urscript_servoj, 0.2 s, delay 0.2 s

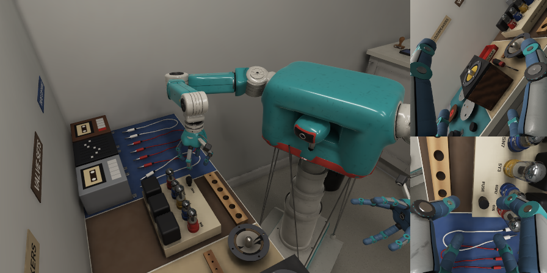R joints 73 67 -50 113 91 -101 127, 446 -275 174, 10 -2 -99, 40 -92 5, 66, tips 0 -40 123, 39 0 124, 0 39 123, -39 0 124. L joints -11 39 16 143 -98 43 -120, 376 256 196, 72 -69 -7, -69 -71 -11, 126, tips 0 73 123, 73 0 123, 0 -73 123, -73 0 123. Torso joints 380. Base. Camera 942 219 783, -61 -53 -59, -63 77 -5
servoj([1.2762, 1.1663, -0.8750, 1.9659, 1.5822, -1.7548, 2.2179]) # right
rq_move(122) # right
set_thumb([0.000, -0.040, 0.123]) # right
set_index([0.039, 0.000, 0.124]) # right
set_middle([0.000, 0.039, 0.123]) # right
set_ring([-0.039, 0.000, 0.124]) # right
servoj([-0.1888, 0.6781, 0.2745, 2.5023, -1.7150, 0.7491, -2.0875]) # left
rq_move(0) # left
set_thumb([0.000, 0.073, 0.123]) # left
set_index([0.073, 0.000, 0.123]) # left
set_middle([0.000, -0.073, 0.123]) # left
set_ring([-0.073, 0.000, 0.123]) # left
set_torso([0.380])
set_base([0.000, 0.000, 0.0000])

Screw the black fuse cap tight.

servoj([1.3270, 1.1414, -0.8314, 2.1219, 1.5732, -1.7608, 1.6758]) # right
rq_move(95) # right
set_thumb([0.000, -0.046, 0.123]) # right
set_index([0.047, 0.000, 0.123]) # right
set_middle([0.000, 0.046, 0.123]) # right
set_ring([-0.047, 0.000, 0.124]) # right
